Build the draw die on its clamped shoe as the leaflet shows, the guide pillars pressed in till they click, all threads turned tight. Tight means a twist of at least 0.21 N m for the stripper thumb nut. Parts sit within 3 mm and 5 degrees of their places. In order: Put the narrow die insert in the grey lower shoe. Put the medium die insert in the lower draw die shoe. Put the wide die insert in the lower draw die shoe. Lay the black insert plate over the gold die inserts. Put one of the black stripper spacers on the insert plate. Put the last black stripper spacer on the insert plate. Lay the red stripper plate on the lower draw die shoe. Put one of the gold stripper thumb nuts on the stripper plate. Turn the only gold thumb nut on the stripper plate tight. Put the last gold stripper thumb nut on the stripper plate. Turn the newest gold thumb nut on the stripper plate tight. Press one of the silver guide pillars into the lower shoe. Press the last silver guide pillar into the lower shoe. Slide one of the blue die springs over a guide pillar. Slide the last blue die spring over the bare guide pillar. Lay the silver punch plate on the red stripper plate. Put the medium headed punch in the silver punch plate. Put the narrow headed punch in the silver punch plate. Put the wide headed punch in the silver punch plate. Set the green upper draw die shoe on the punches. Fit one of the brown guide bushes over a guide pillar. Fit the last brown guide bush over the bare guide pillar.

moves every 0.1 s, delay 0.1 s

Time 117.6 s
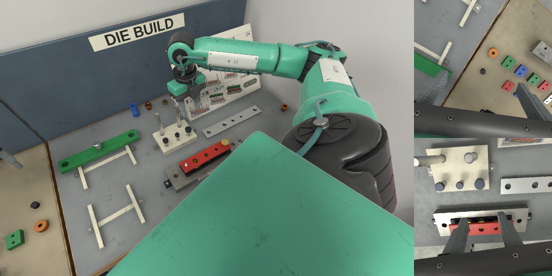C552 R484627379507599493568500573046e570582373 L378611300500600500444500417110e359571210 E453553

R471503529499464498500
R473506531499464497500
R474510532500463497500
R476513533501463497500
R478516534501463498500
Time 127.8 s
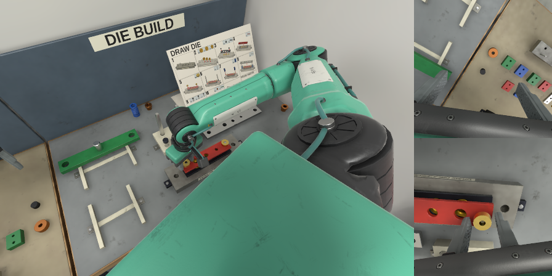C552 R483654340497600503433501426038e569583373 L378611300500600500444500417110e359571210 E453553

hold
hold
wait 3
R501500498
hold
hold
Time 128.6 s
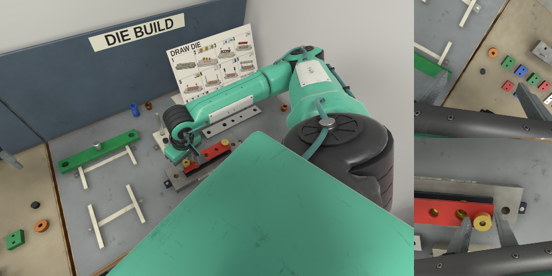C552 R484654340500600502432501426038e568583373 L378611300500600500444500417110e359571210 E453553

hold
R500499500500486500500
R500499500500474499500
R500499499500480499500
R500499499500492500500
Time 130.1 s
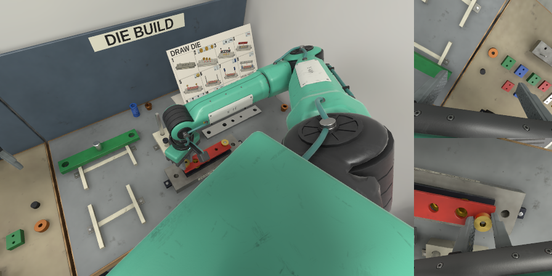C552 R484654340500600501428501431026e568584373 L378611300500600500444500417110e359571210 E453553

R500499499500555501500
R500499499500555501500e500505498
R500499499500555501500
R500499499501555501500
R500499499501555501500
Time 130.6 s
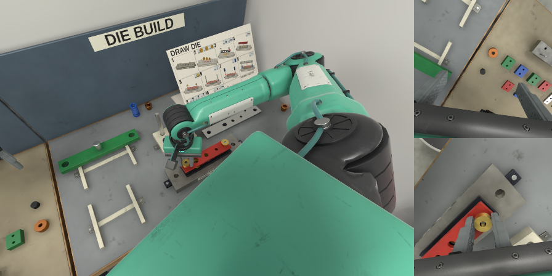C552 R484654340500600501403500524026e570587372 L378611300500600500444500417110e359571210 E453553

R500499499500555501500
R500499499500554501500
R500499499501554501500
R500499499501555501500e500506497
R500499499501555501500
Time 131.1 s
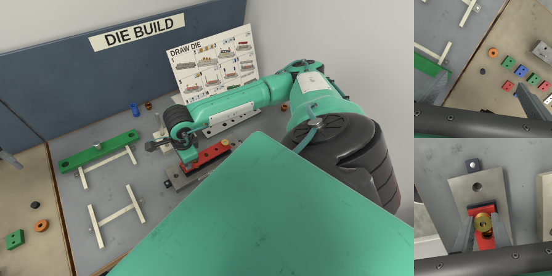C552 R484654340500600501468499595026e571592370 L378611300500600500444500417110e359571210 E453553

R500499499501555501500
R500499499501555501500
R500499499501555501500
R500499499501555500500
R500499499501555500500
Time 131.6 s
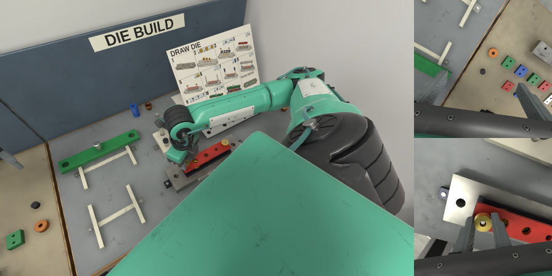C552 R484655340500600501564499577026e572597367 L378611300500600500444500417110e359571210 E453553

R500499499501555500500e499509496
R500499499501555500500
R500499499501555500500
R500499499501555500500
R500499499501555501500
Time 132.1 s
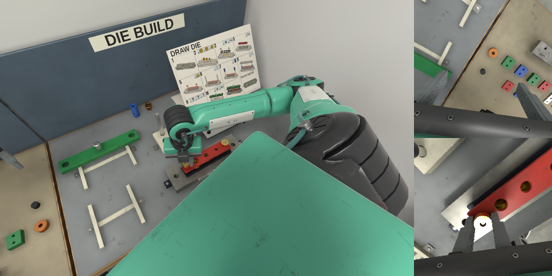C552 R484655340500600501599500487026e573602364 L378611300500600500444500417110e359571210 E453553

R500499499501555501500e500511494
R500499499500555500500
R500499499500551501512
R500499499500532501500
R500499498500512500500
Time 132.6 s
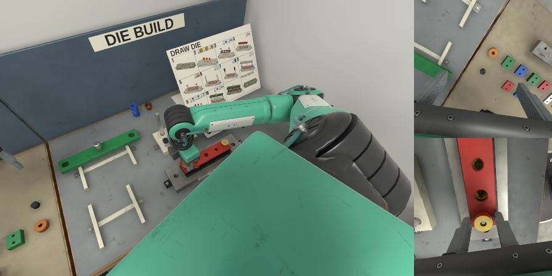C552 R484655340500600501553501415038e574607361 L378611301500600500444500417110e359571210 E453553

hold
R500499499500496500500
R501500499500477500500
R501499499500457500500
R501499499500447500500
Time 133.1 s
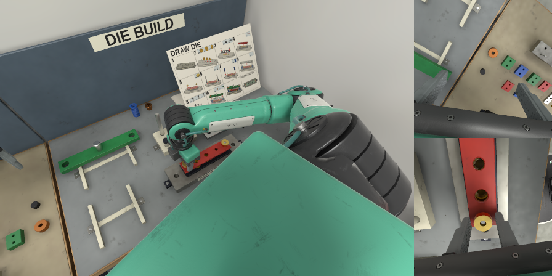C552 R484655340500600501576501435038e573606362 L378611301500600500444500417110e359571210 E453553

R500499499500446500500
R500499499500445499500
R500499499500445499500e496487509
R501499499500445500500
R501499499500445500500
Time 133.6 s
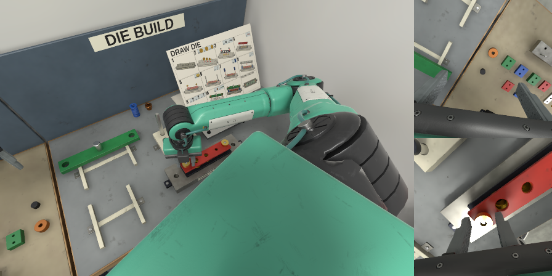C552 R484655340500600501596499530038e572599366 L378611301500600500444500417110e359571210 E453553

R501499499500445500500
R500499499500445500500
R500499499500446500500
R500499499500446500500
R501499499500445500500
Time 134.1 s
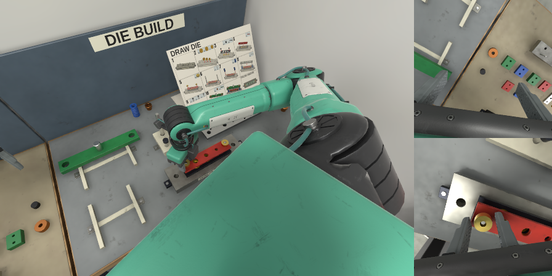C552 R484655340500600501526499597038e572595368 L378611301500600500444500417110e359571210 E453553

R501499499500445499500
R501499499500445499500
R500499499500445500500e496489506
R500499499500445500500
R500499499500445499500
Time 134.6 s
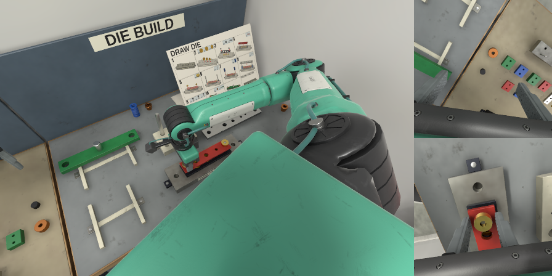C552 R484654340500600502432498573038e570589371 L378611300500600500444500417110e359571210 E453553

R500499499500445499500
R500499499499445500500
R501499498499446500500
R501499499500446499500
R501499499500445499500
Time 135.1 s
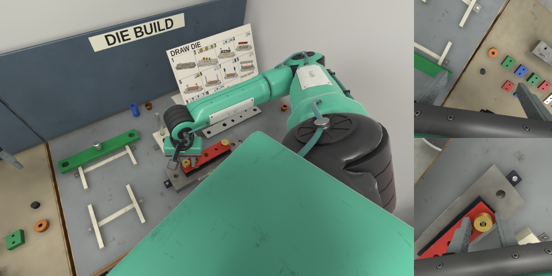C552 R484654340500600501402500481038e569586372 L378611300500600500444500417110e359571210 E453553

R500499499500445500500
R500499499500445500500e496491504
R501499499500449500500
R500499499500468500500
R500499499500488500500
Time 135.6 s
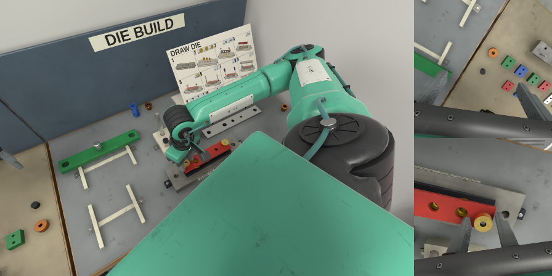C552 R484655340499600501452501412038e568582374 L378611300500600500444500417110e359571210 E453553

hold
R501499499
R501499499500500500462
hold
hold
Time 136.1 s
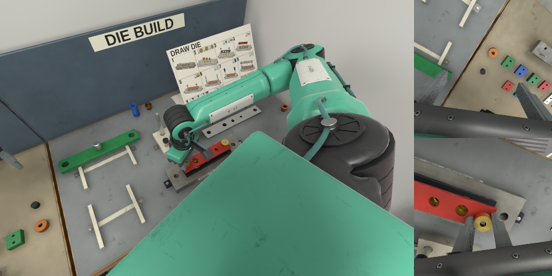C552 R484654340499600501454500411027e568582374 L378611300500600500444500417110e359571210 E453553

hold
R500499499501504500500
R500499499500523500500
R500499499500543500500
R500499499500553500500
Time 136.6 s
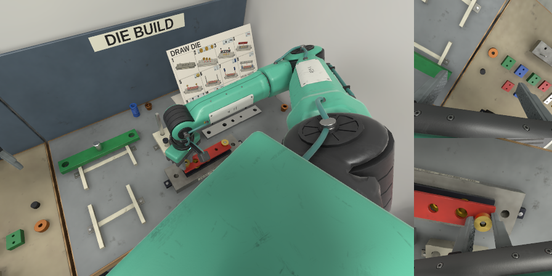C552 R484654340500600501428501431027e569584373 L378611300500600500444500417110e359571210 E453553

R501499499500555500500
R501499499500555500500
R501499499500554500500e500505498
R501499499500555500500
R501499499500555500500
